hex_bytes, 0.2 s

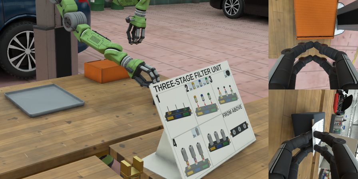R 107 519 1577, 77 42 -48, 36 -91 -22, 0, tips 19 -5 146, 18 7 146, -18 7 146, -18 -4 146. L 9 421 1980, -19 98 7, -64 -18 75, 0, tips 18 7 146, 18 -6 146, -18 -7 146, -18 6 146. Base. Camera 602, 1 33 94, 100 -3 0

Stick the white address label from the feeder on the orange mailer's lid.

808868776800800800FFF800800800800800800800800800800800800800800800800800800FFF800800800800800800800800800800800800800800800
